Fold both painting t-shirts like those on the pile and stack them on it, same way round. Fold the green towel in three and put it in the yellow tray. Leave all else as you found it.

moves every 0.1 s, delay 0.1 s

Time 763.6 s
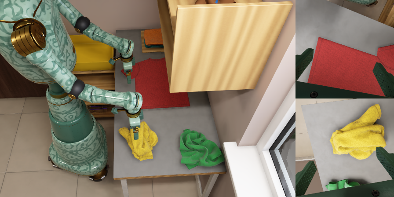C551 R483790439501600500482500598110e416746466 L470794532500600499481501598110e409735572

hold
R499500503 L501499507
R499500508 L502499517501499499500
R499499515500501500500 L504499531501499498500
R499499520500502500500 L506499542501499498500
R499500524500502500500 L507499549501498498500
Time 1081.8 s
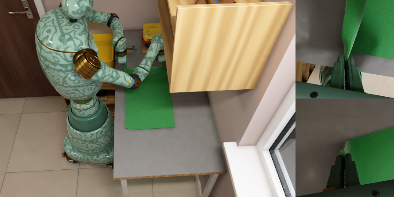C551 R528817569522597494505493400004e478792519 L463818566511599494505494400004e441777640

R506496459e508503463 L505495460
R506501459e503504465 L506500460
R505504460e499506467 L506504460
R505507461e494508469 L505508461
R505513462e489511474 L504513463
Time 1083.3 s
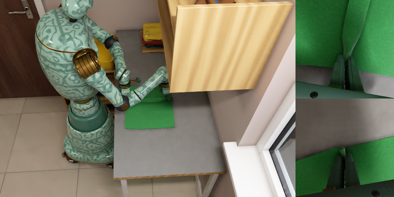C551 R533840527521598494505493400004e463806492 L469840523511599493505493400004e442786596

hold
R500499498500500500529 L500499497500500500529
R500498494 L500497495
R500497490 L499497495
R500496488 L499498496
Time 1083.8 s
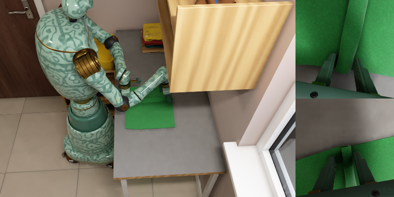C551 R533840525521597494505493400033e463806491 L469840522511599493505493400033e442786595

R500497492
L500500499
hold
hold
hold
R500496500 L500496501
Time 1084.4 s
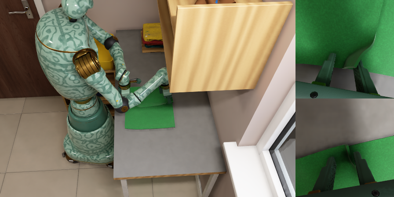C551 R533839522521598494505493400033e463806488 L469840521511599493505493400033e442786594

R500493499501500500500 L500492501
R500489499 L501488501
R499486499502500501500 L501484501
R499484499 L501483502
R499484499502501500500 L500484502
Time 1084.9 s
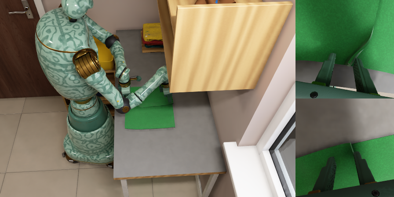C551 R533834522521598496505495400033e465805487 L470834522511599493505493400033e444784595

R499487499 L500487502
R500491499 L501490501e502498499
R500495499
hold
L499499500501500500500
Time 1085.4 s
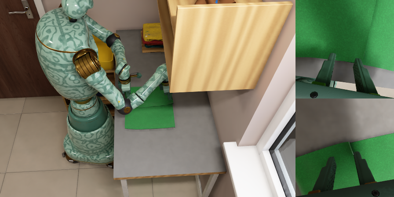C551 R533829521521598497504496400033e467803484 L470829522511599493505493400033e445782596

hold
hold
R500500501
L500500501
R499499502 L500500502 B500499500
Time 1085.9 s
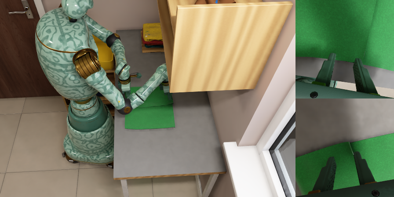C551 R533829521521598497504496400033e467803484 L470829522511599494505494400033e446782595

R499499504 L499500504 B499497500
R500500505 L499500504 B498496499
R500500505 L499500505 B498495499
R499499507 L499499507 B498494499
R499499509500499500500e504498502 L500499509 B498493499
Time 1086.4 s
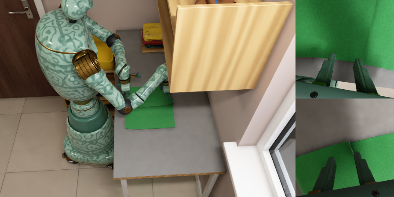C551 R533829521521598497504496400033e468803484 L470829522511599494505493400033e446782595

R500499510 L500500509 B497492499
R500499510 L500500510 B497491499
R498500512 L499500511 B497490498
R499500513 L499499512 B496489498
R500499514 L500499514500499500500 B496489498
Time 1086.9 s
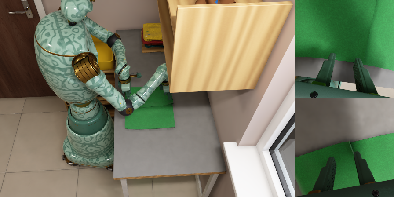C551 R533829522521598497504496400033e469803481 L470829522511599494504493400033e447783596

R499499515 L499499514 B496488498
R499500517 L499500515 B495487498
R499500516500499500500 L499500515 B495486498
R499499517 L499500516 B495486498
R499499518 L499500517 B495485498
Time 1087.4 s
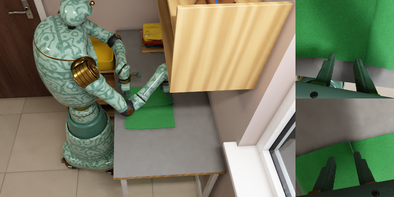C551 R533829522521598497505496400033e470802480 L470829523511599494504493400033e447783596

R499499519 L499500518500499500500e496503516 B494485498
R499499518 L499500518e495503516 B494485498
R498499519501499500500 L499500518e496502516 B495484498
R499499520 L499500519 B495484497
R500500520 L500500518500499501500 B494484497
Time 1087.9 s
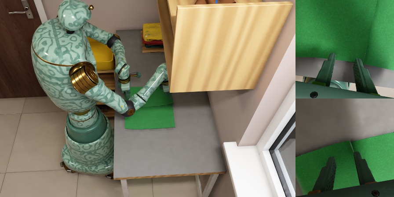C551 R533829522520598498505497400033e471801478 L470829523511599494504493400033e446784596

R499499519 L499499518 B494484498
R498499520500499499500 L498499519 B494483498
R499499520 L499500519 B494483497
R499500519 L499500518 B494484497
R499499519 L499500518 B494484498
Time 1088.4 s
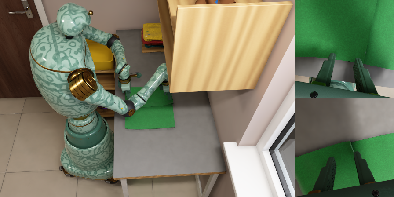C551 R533829522521598498505497400033e471799477 L470829523511599493504493400033e445784596

R499499519e503494513 L499500519500499500500 B494484498
R499499518 L500500518 B495485498
R499500518500499500500 L499499517 B495486497
R499499518 L499499517 B495486498
R499499516 L499500515 B495486498
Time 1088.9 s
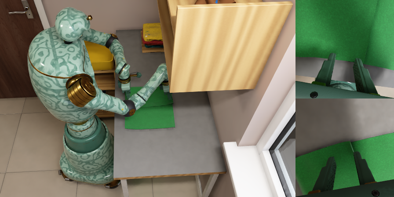C551 R533829522520598498504497400033e472796476 L470829523511599493504493400033e442783596

R499499515 L499500514e492502511 B495487498
R499499514 L499500514501499500500 B496488498
R499499514 L499500514 B496488498
R500500513500499500500 L500500513 B496489498
R499500512 L499499510 B496490499
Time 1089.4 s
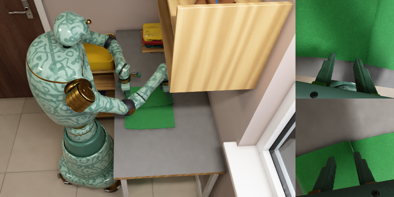C551 R533829522520598497504496400033e471793475 L470829523511599494505493400033e439783594

R499499511 L499499510 B497491499
R499499510 L499500509 B497492499
R500499508 L500500508 B498493499
R500499506 L499500506 B498494499
R500499506 L500500505 B498495499
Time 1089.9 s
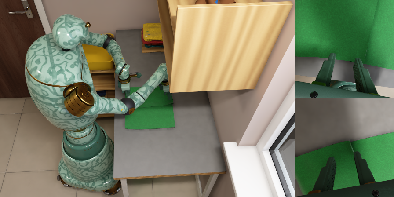C551 R533829522520598497504497400033e471791474 L470829523511599494504494400033e437782593

R499500505 L499500505 B499496499
R499500503 L499499503
B499499500
L500500501
hold
